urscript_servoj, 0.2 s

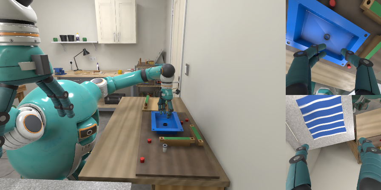R joints 49 140 1 102 -36 107 113, 300 -366 310, 0 0 -100, 0 100 0, 126, tips 0 -75 146, 12 74 147, -12 74 147. L joints 105 70 -59 104 -78 103 6, 482 208 103, -1 0 -100, 58 -81 0, 37, tips 0 28 145, 12 -26 146, -12 -27 147. Torso joints 419. Base. Camera 557 -568 454, -24 92 -30, 97 25 0
servoj([0.8595, 2.4423, 0.0187, 1.7795, -0.6350, 1.8607, 1.9740]) # right
rq_move(0) # right
set_thumb([0.000, -0.075, 0.146]) # right
set_index([0.012, 0.074, 0.147]) # right
set_middle([-0.012, 0.074, 0.147]) # right
servoj([1.8298, 1.2222, -1.0282, 1.8171, -1.3598, 1.7904, 0.1060]) # left
rq_move(179) # left
set_thumb([0.000, 0.028, 0.145]) # left
set_index([0.012, -0.026, 0.146]) # left
set_middle([-0.012, -0.027, 0.147]) # left
set_torso([0.419])
set_base([0.000, 0.000, 0.0000])

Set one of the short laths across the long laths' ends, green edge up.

servoj([0.8606, 2.4412, 0.0176, 1.7795, -0.6348, 1.8603, 1.9740]) # right
servoj([1.8862, 1.0692, -1.0701, 1.6951, -1.3963, 1.7912, -0.0029]) # left
set_index([0.012, -0.027, 0.146]) # left
set_middle([-0.012, -0.027, 0.146]) # left
